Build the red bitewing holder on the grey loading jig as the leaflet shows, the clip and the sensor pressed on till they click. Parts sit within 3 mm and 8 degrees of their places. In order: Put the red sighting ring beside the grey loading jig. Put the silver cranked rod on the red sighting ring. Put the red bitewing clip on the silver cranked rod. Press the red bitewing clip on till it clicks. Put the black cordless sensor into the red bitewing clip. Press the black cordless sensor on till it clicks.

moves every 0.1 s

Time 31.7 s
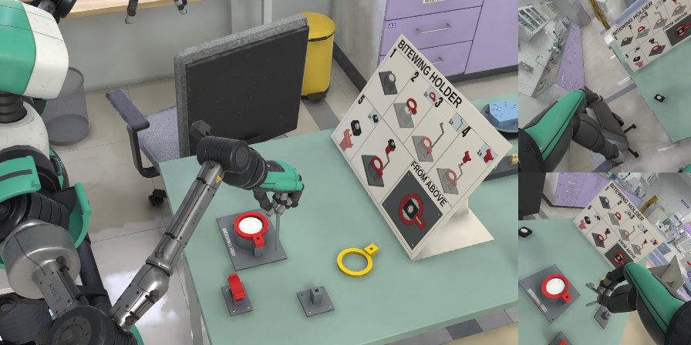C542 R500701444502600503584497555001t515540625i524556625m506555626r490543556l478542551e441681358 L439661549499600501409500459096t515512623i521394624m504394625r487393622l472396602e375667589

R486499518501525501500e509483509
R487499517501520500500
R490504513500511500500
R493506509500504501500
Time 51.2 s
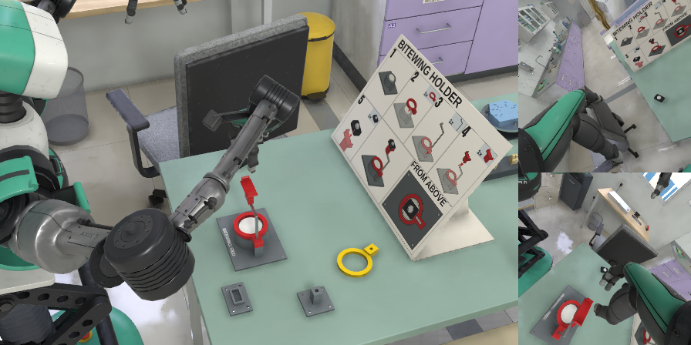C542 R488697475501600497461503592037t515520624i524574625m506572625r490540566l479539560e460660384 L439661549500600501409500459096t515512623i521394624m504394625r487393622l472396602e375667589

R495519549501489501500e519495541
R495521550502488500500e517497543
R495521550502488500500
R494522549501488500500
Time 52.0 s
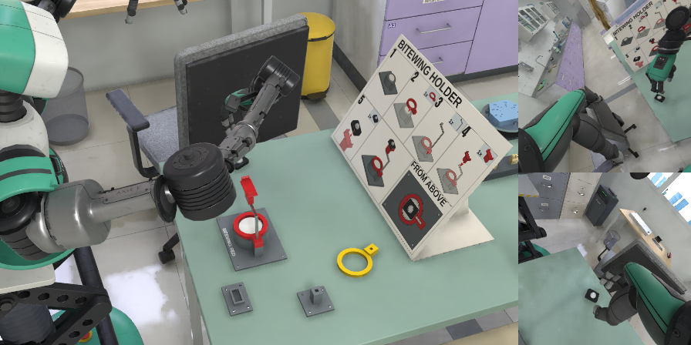C542 R484718517500600499432501573042t515518624i524575625m506575625r490540566l479539560e472667425 L439661550499600501409500459096t515512623i521394624m504394625r487393622l472396602e375667589

R497540525501497500500
R499536514
R500527505
R500517501
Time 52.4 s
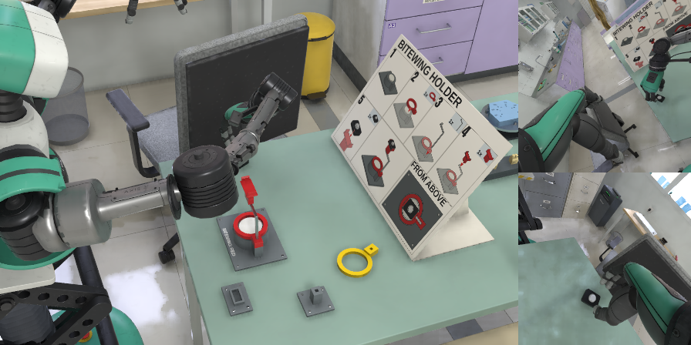C542 R483732524500600500430500571042t515518624i524575625m506575625r490540566l479539560e473675433 L439661550499600501409500459096t515512623i521394624m504394625r487393622l472396602e375667589

R500508500
R500502500
hold
hold
R500500499
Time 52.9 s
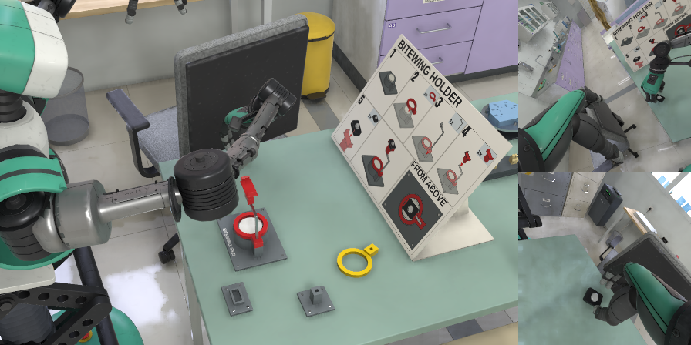C542 R483735524500600500430500571042t515518624i524575625m506575625r490540566l479539560e473676433 L439661550499600501409500459096t515512623i521394624m504394625r487393622l472396602e375667589

hold
R500500500
hold
R500501499
R499503498
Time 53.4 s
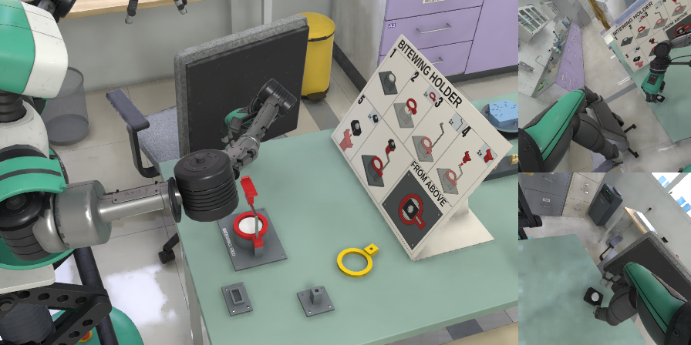C542 R483735524500600500430500572042t515518624i524575625m506575625r490540566l479539560e473676432 L439661550499600501409500459096t515512623i521394624m504394625r487393622l472396602e375667589

R499505498
R499505497
R499505497
R499505498
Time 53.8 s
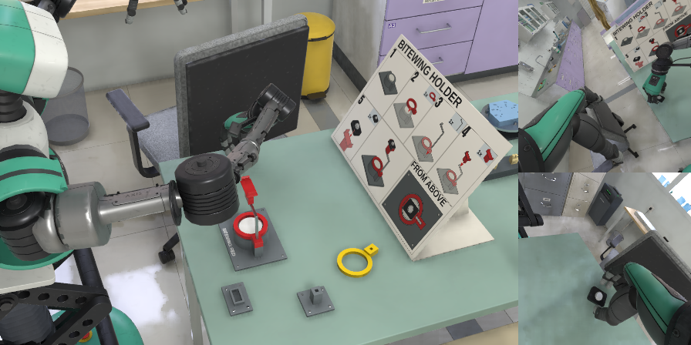C542 R483737523500600500430500572042t515518624i524575625m506575625r490540566l479539560e474677431 L439661550499600501409500459096t515512623i521394624m504394625r487393622l472396602e375667589

R499505500500499500500e500499502
R500505500
R500505501
R500504500
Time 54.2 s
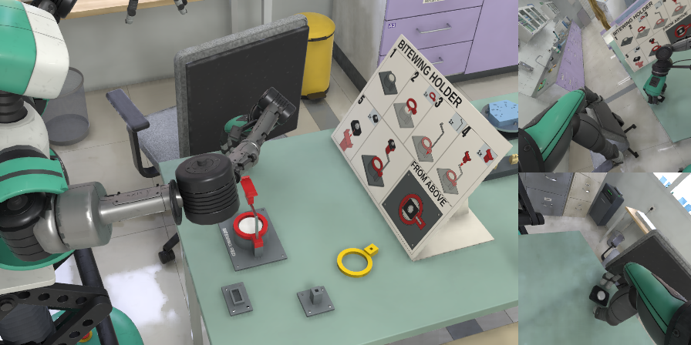C542 R483740523500600500430500571042t515518624i524575625m506575625r490540566l479539560e474678432 L439661550499600501409500459096t515512623i521394624m504394625r487393622l472396602e375667589

R500503500
R500502499
R500502500
R500503500
R500500500
hold
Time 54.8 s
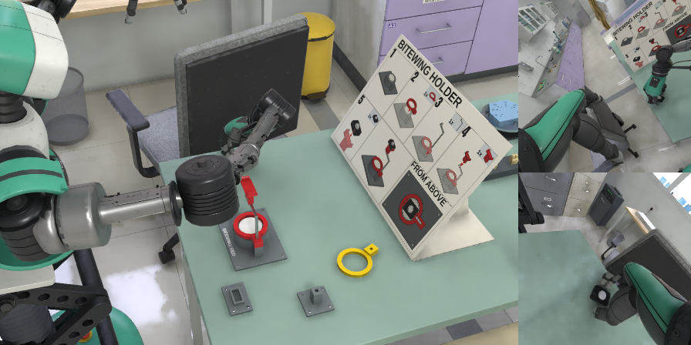C542 R483741523500600500430500571041t515518624i524575625m506575625r490540566l479539560e474678432 L439661549500600501409500459096t515512623i521394624m504394625r487393622l472396602e375667589

hold
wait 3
Rt500502500i500498500m500498500
Rt500505500i500495500m500495500
Rm500495500
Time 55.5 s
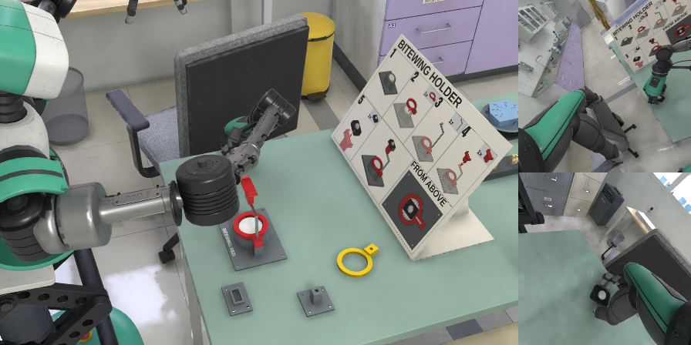C542 R483740523500600500430500571038t515520624i524573625m506573625r490540566l479539560e474678432 L439661550499600501409500459096t515512623i521394624m504394625r487393622l472396602e375667589

Rt500504500i500495500m500495500
Rt500503500i500495500m500495500
Rt500503500i500495500m500495500
Rt500500501i500495500m500495500
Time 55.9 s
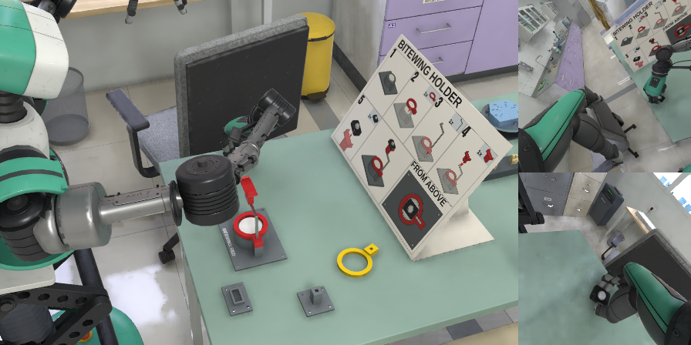C542 R483740523500600500430500571029t515524624i524568626m506568626r490540566l479539560e474678432 L439661550499600501409500459096t515512623i521394624m504394625r487393622l472396602e375667589

Rt500501500i500499500m500499500
R500500499t501507499i499498499m500498499r500500499l500500499
Rt501513497i499496499m500496498r500500497l501500497
Rt501514496i499494498m500494497
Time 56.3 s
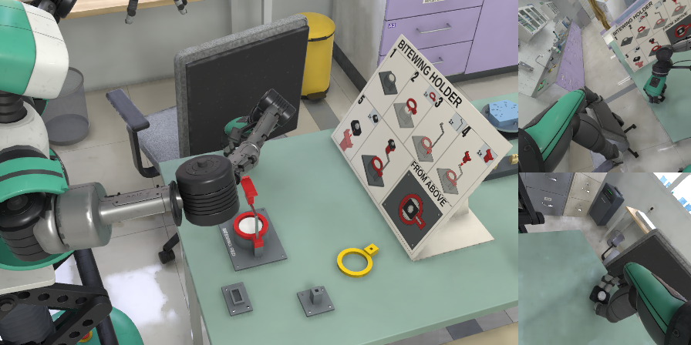C542 R483740523500600500430500571027t515524624i524567625m506567626r490540565l479539559e474678432 L439661550499600501409500459096t515512623i521394624m504394625r487393622l472396602e375667589

Rt501512497r500500497l501501497
Rt501513497i499492498m499492498r500500497l501500497
Rm499493498r500500497
Ri499493499r500500497l500500498
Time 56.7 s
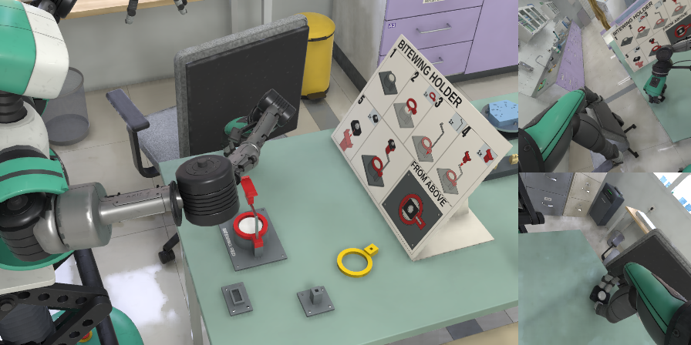C542 R483741523500600500430500571026t515525624i523566625m506566625r490540561l480539555e474678432 L439661550499600501409500459096t515512623i521394624m504394625r487393622l472396602e375667589

R500499500500501500500
R500493500500504500500r500501497l500500498
R500485499500507500500
R500477494500515499500l500501498
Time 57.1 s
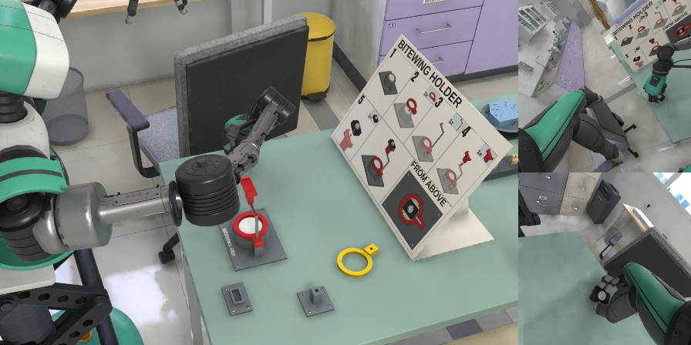C542 R483738523500600500434500575026t515525624i523566626m506566625r491541558l479539553e474677430 L439661550499600501409500459096t515512623i521394624m504394625r487393622l472396602e375667589

R501472488500523499500r499501498e497473469
R502470482501527499500e494469463
R503471478501529500500e490470462
R504473476501529500500t500514497r500502499l500501499e487470464
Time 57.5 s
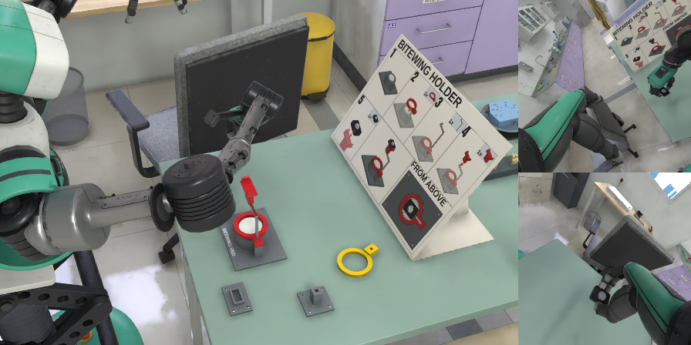C542 R484726516501600500466500594026t515525624i523566626m506566625r490542556l479540551e471664415 L439661549500600501409500459096t515512623i521394624m504394625r487393622l472396602e375667589

R504476474500528500500e483470465
R503477473500528500500e480470468
R503479471500528500500e479475469
R504479471500528499500e482486469
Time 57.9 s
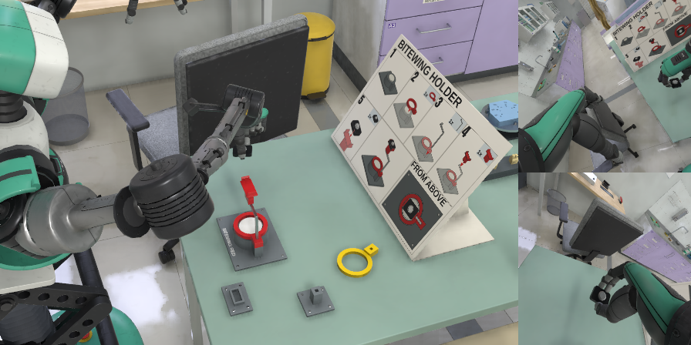C542 R485716504501600500508499600026t514525624i523566626m506566625r490543556l478541551e463652400 L439661550499600501409500459096t515512623i521394624m504394625r487393622l472396602e375667589

R504480471500529499500e485496470
R505481472500529500500e489504472
R505480472499529500500e492509474
R505479471499529500500e493509479
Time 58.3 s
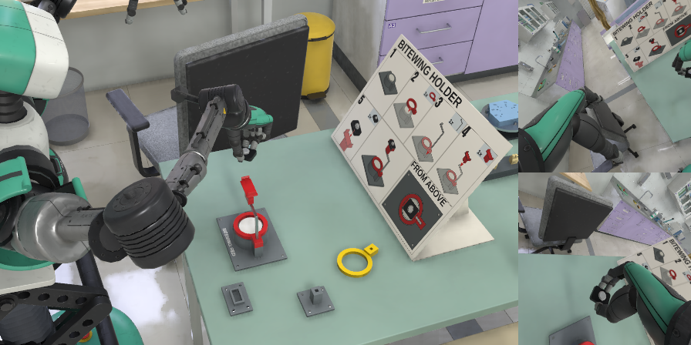C542 R487707492502600500548499588026t514525624i523566626m506566625r490543556l478541551e458653388 L439661550499600501409500459096t515512623i521394624m504394625r487393622l472396602e375667589

R504480471499528499500e494509482
R504480471499528499500e493504486
R505481470500529500500e494504489
R505482469500529500500e495504491
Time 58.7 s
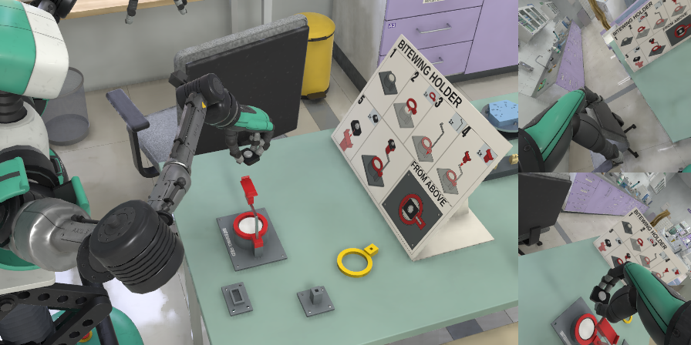C542 R489699479503600500580498560026t514525624i523566626m506566625r490543556l478541551e455656380 L439661550499600501409500459096t515512623i521394624m504394625r487393622l472396602e375667589

R505486469499528500500e496503493
R505493471498520500500e497507491
R504501474499511500500e497514487
R503509482
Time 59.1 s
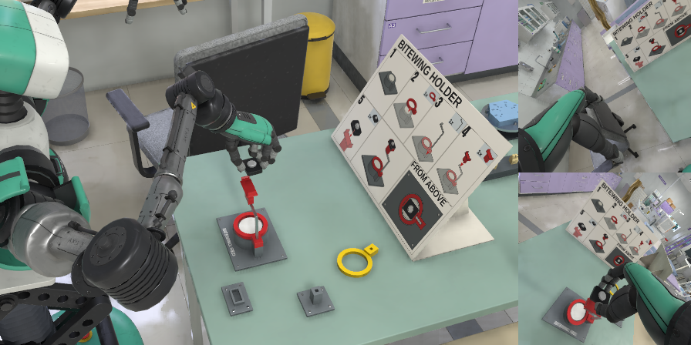C542 R491696467503600499594498534026t514525624i523566626m506566625r490543556l478541551e453660375 L439661550500600501409500459096t515512623i521394624m504394625r487393622l472396602e375667589

R502514490
R501511497
R500505500499500500500
hold
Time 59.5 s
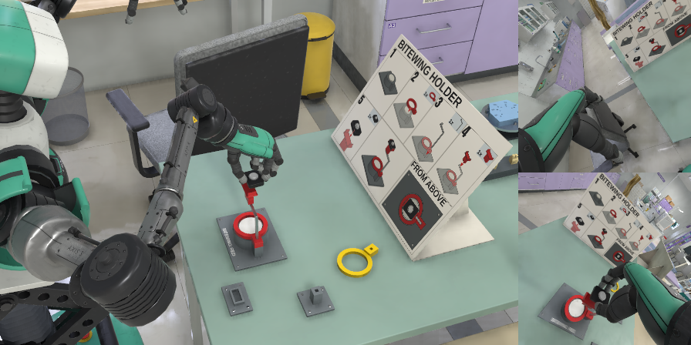C542 R492700465503600498594498533026t514525624i523566626m506566625r490543556l478541551e453663373 L439661550499600501409500459096t515512623i521394624m504394625r487393622l472396602e375667589

R499500500
hold
hold
R500500500
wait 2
R498500499501499501500
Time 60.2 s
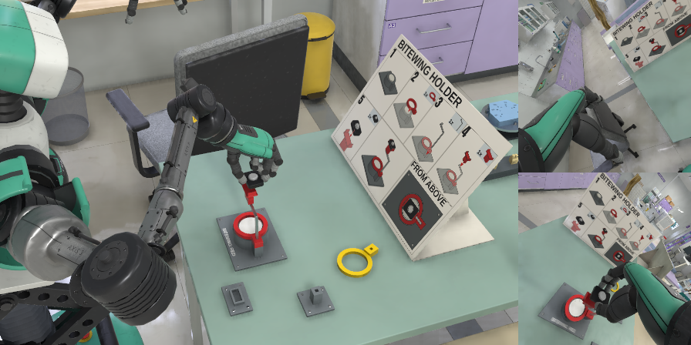C542 R492701465503600498594498533026t514525624i523566626m506566625r490543556l478541551e453663373 L439661550499600501409500459096t515512623i521394624m504394625r487393622l472396602e375667589

R496500499502498502500
R495500499
R496501499
R498502499
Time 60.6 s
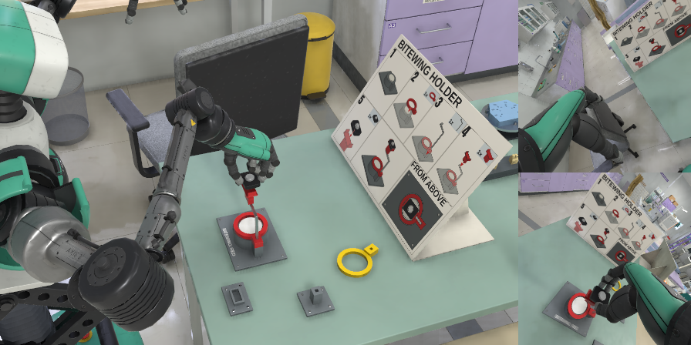C542 R490701464501600500594499535026t514525624i523566626m506566625r490543556l478541551e452664372 L439661549499600501409500459096t515512623i521394624m504394625r487393622l472396602e375667589

R499503500
R500503500
R501502499
R501501499
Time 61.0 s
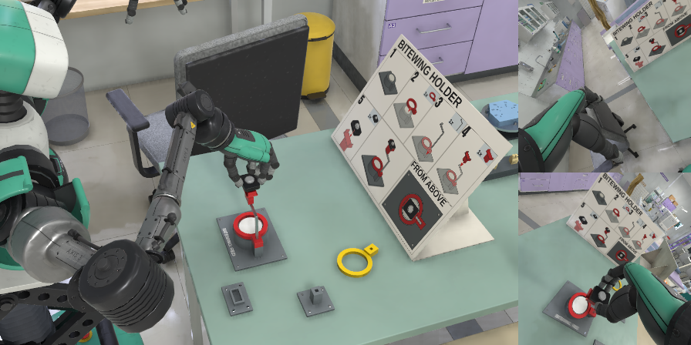C542 R490702464501600500594499535026t514525624i523566626m506566625r490543556l478541551e452665372 L439661550499600501409500459096t515512623i521394624m504394625r487393622l472396602e375667589

R500502500
R500503500
R499504500
hold
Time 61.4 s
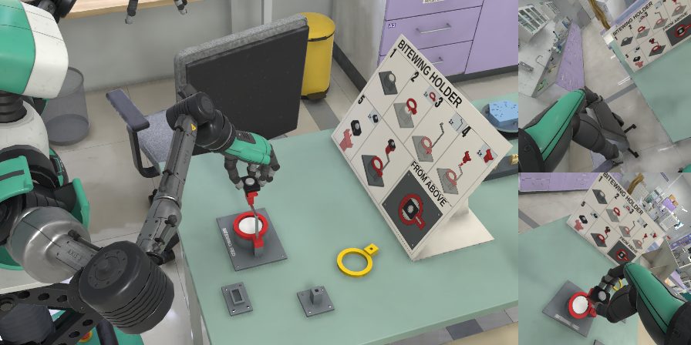C542 R490703464501600500594499535026t514525624i523566626m506566625r490543556l478541551e452665372 L439661550499600501409500459096t515512623i521394624m504394625r487393622l472396602e375667589

hold
hold
Rt501508499i500496499m500497499
Rt500501500i500499500m500499500
R500500500t500499500i500501500m500501500
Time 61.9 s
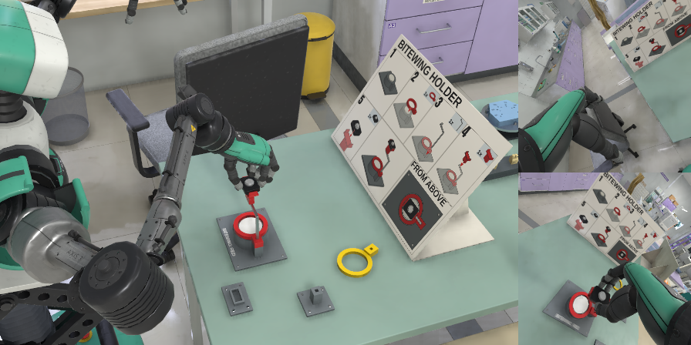C542 R490704464501600500594499535028t514524625i524566626m506566626r490543556l478541551e452665372 L439661550499600501409500459096t515512623i521394624m504394625r487393622l472396602e375667589

Rt500499500i500502500m500502500
Rt500499500i500503500m500502500
Rt500498500i500503500m500503500
hold
Rt501500500i500502500m500502500r500498504l501498502
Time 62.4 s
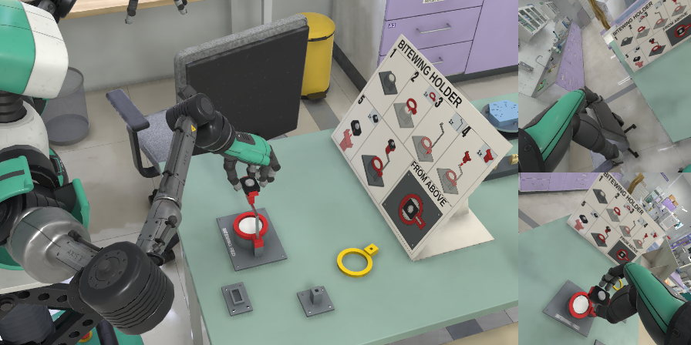C542 R490704464501600500594499535034t514521625i524570626m506570626r490543556l478541551e452665372 L439661550499600501409500459096t515512623i521394624m504394625r487393622l472396602e375667589

Rr500499503l500498505
Rr500498507l500499504
R500497500r500499504l500499506
R500493500r500500504
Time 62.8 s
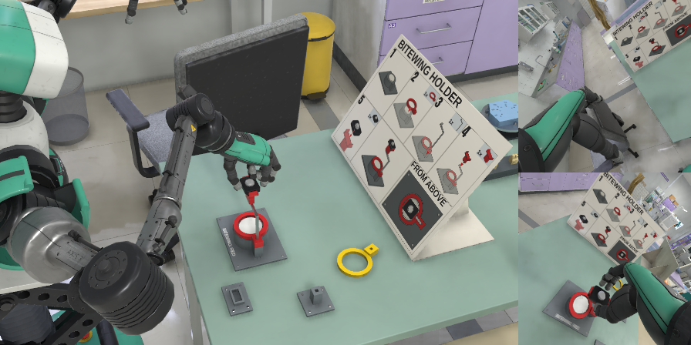C542 R490703464501600500594499535034t515522625i524571626m506571626r490541562l478539556e452665372 L439661550499600501409500459096t515512623i521394624m504394625r487393622l472396602e375667589

R499490500t500506500i500493500m500494500r500499504l501500504
R497490501
R497492501t500506500i500493500m500494500
R498495500t500505500i500493500m500494500
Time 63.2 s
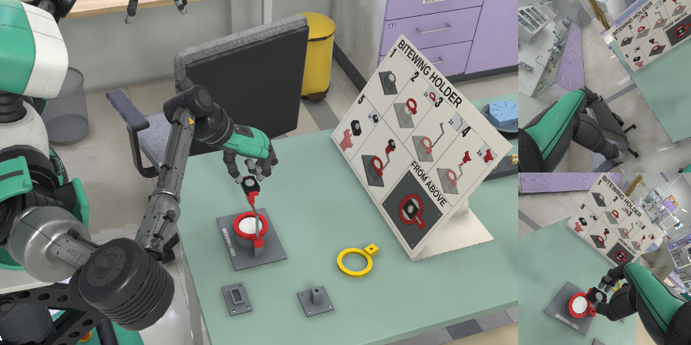C542 R489700465501600500594499535022t515528625i524565626m506565626r490540566l479539560e452664372 L439661550499600501409500459096t515512623i521394624m504394625r487393622l472396602e375667589

Rt500505500i500493500m500494500
R500499500t500505500i500493500m500494500
R500499500t500505499i500493499m500494499
Rt500505499i500493499m500494499
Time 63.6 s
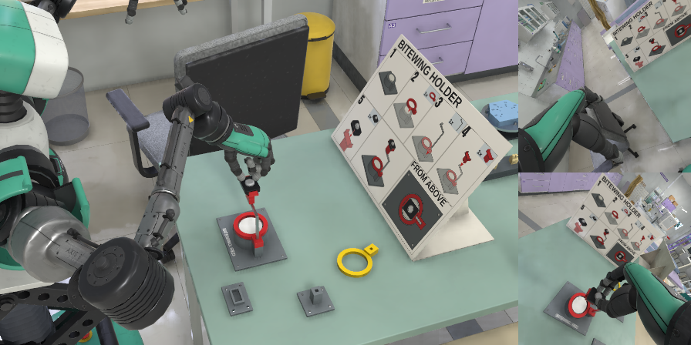C542 R489699465501600500594499535008t515534624i524556626m506558626r490540566l479539560e452664372 L439661550499600501409500459096t515512623i521394624m504394625r487393622l472396602e375667589

R500500500t500505500i500494500m500494500
R500501500m500495500
R500502500t500503501
R500503500t500505500
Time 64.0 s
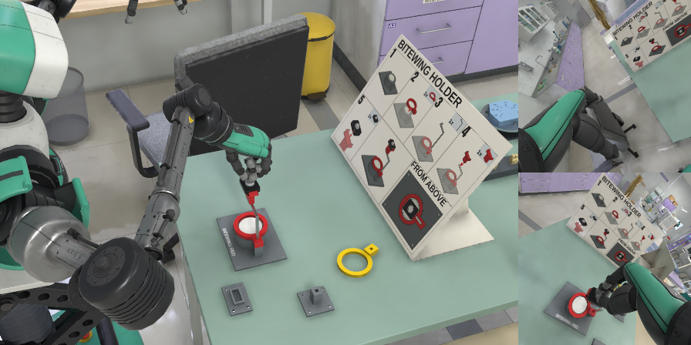C542 R489700465501600500594499535000t515538625i524551626m506551625r490540566l479539560e452664372 L439661550499600501409500459096t515512623i521394624m504394625r487393622l472396602e375667589

R500505500t500503500
R500506500t500506498i499497499m500497499r500500499l500500499
R500506500t501510496i499495498m500495498r500500497l500500498
R499507499t501515494i498493497m500493497l500500497
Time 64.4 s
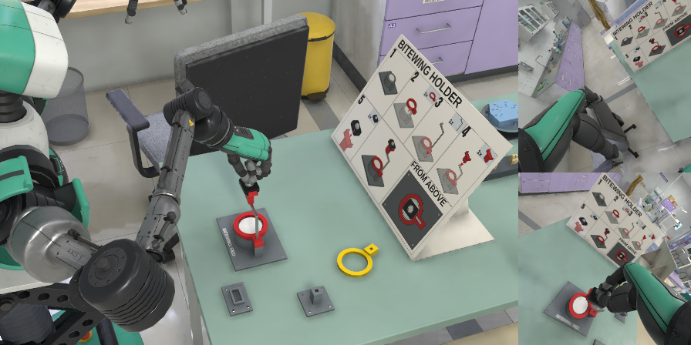C542 R490701465502600500594499535000t515541624i524550625m506549624r490540565l479539559e453665372 L439661550500600501409500459096t515512623i521394624m504394625r487393622l472396602e375667589

R499508499i498491496r500500497
R500509499500500501500t500508497i499494498m499497499r500500497l501500498
R501509499t500506498i499495499m499499500l501501498
Rr500501498l500501498
